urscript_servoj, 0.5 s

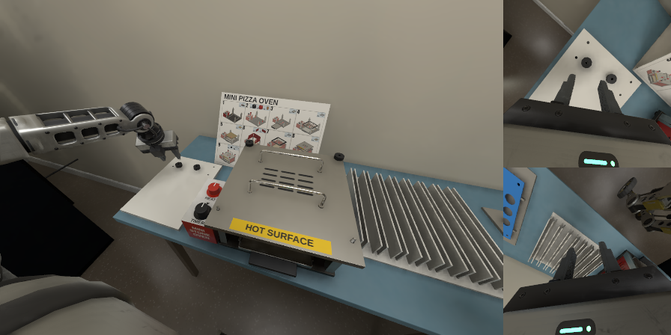R joints 118 90 -91 124 -77 108 -17, 311 -375 1132, 9 0 -100, -80 60 -7, 43. L joints 80 79 -91 95 -109 62 -128, 476 482 957, 36 16 -92, 49 -87 4, 43. Torso joints 465. Base. Head 20 42. Camera 119 29 1344, 70 26 -67, 35 -94 0
servoj([2.0517, 1.5666, -1.5867, 2.1615, -1.3512, 1.8787, -0.3016]) # right
rq_move(155) # right
servoj([1.3947, 1.3818, -1.5908, 1.6635, -1.9098, 1.0851, -2.2343]) # left
rq_move(155) # left
set_torso([0.465])
set_base([0.000, 0.000, 0.0000])
set_head([0.3538, 0.7329])

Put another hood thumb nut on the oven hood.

servoj([1.4069, 1.3073, -1.6886, 1.5801, -1.9908, 1.0124, -2.1836]) # left
set_base([0.000, 0.000, 0.0003])
set_head([0.3518, 0.7330])
